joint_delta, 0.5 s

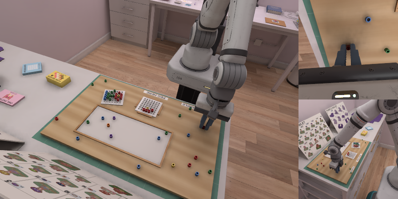R joints -19 23 120 -1 37 16, 477 144 33, -1 -1 -100, 6 -100 1, 9. Torso joints 410. Camera 944 99 528, -68 -26 -69, -43 90 8

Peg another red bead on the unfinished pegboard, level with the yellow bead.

R500487499500515500498
